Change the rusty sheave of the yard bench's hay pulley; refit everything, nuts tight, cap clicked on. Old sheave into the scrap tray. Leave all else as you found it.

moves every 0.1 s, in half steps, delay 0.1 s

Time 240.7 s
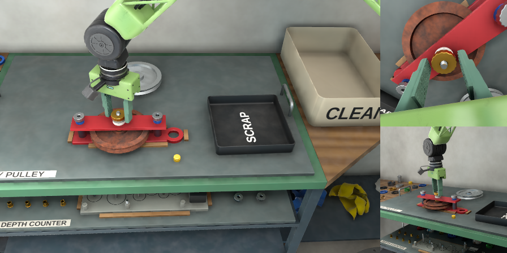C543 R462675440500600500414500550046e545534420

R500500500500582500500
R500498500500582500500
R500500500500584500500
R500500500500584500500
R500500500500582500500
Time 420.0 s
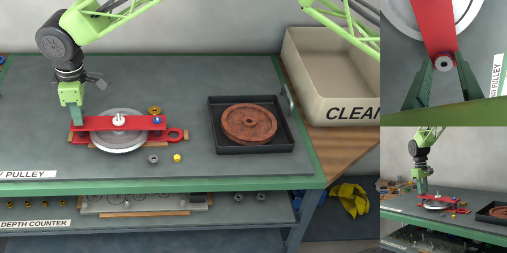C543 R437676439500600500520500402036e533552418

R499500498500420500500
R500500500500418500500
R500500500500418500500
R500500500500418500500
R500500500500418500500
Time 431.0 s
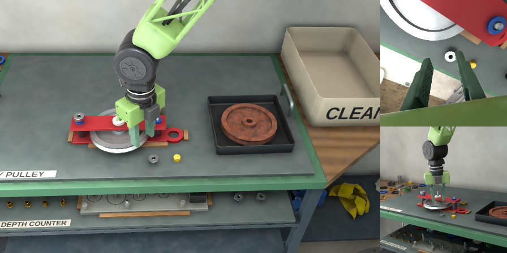C543 R482679420499600500557500582038e550525408

R515562494500444500500
R504544498500454500500
R500526500500464500500
R500514500500480500500
R500508500
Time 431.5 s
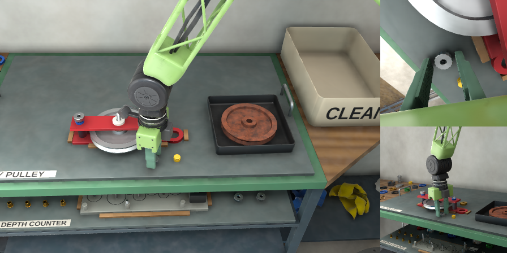C543 R485692419500600500517500598038e546531409

hold
R500500500500500500500
hold
hold
R500500500500500500462
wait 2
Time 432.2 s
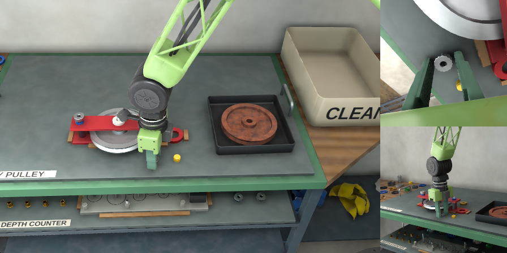C543 R485693419500600500516500599026e546531409

hold
hold
hold
hold
hold
R500488500500492500500
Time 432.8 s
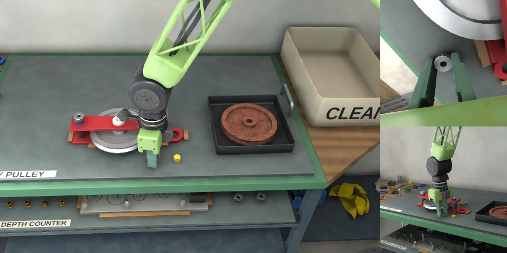C543 R485693419500600500516500599025e546531409

R500474500500482500500
R499456503500464500500
R499444507502446499500
R501432515502434499500
R502430526499430498500
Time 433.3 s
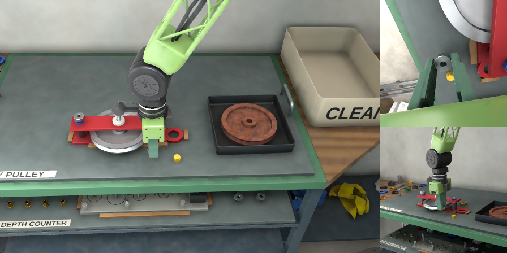C543 R485680420500600500477500597025e552523409

R502440538499428498500
R501456545500426500500
R502474551500426500500
R503488557500426500500
R503502557500428500500
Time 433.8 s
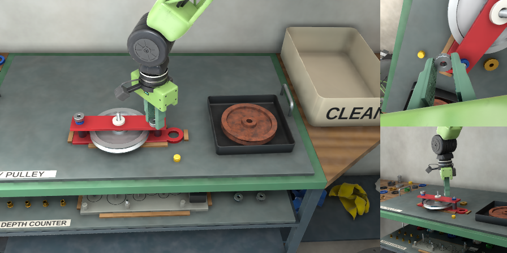C543 R486670433500600500421500561025e558518416

R502510551500430500500
R502514538500434500500
R501514522500442500500
R500506509501462502500
R499502503
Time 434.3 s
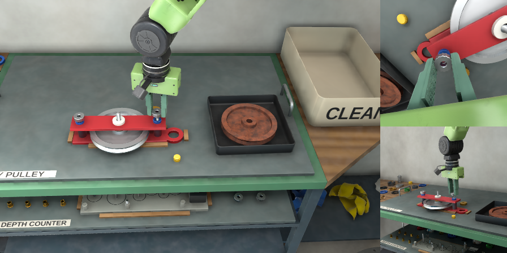C543 R486673441500600500401500511025e557520422

hold
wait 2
R501502502
R501504502
R501506502
R500508500
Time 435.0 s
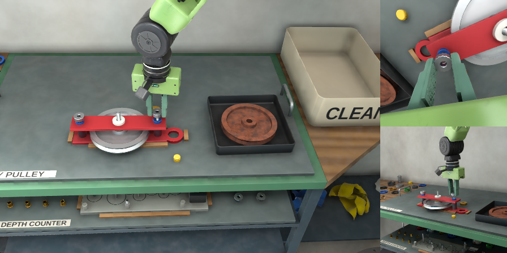C543 R486673442500600500401500510025e557521422

R500510500500498500500
R500508500
R500504500
R500500500
hold
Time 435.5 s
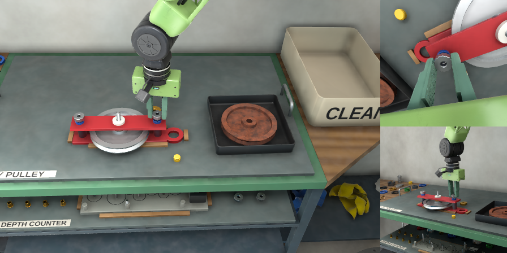C543 R486675442500600500400500509025e556521422

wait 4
R500500500500534500500
R500500500500568500500
R502500499500582500500
R502500499500582500500
R502500499500582500500
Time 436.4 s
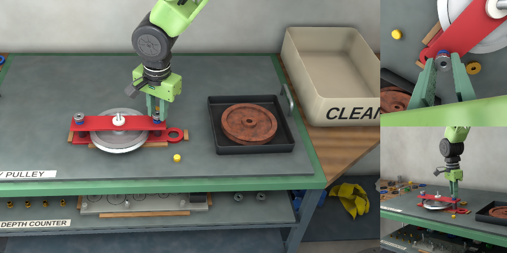C543 R487675442500600500420500560025e556521422

R500500500500582500500
R500500500500582500500
R500500500500582500500
R500500500500582500500
R500500500500580500500
